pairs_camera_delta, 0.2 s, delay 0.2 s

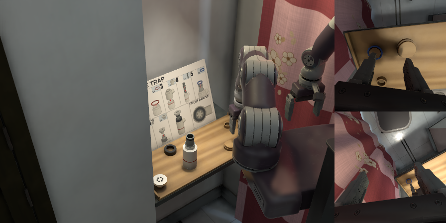R 464 7 1374, 3 79 61, -98 15 -15, 94. L 305 72 1692, 2 80 60, -95 21 -25, 56. Base. Camera 1182, -2 -79 -61

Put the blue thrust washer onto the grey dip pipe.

R: position x=+0 y=+0 z=+0 | L: position x=+34 y=+12 z=+34 rotation rx=+1.2 ry=+13.3 rz=+9.8 | base forward=+0 left=+0 turn_left=+0.0
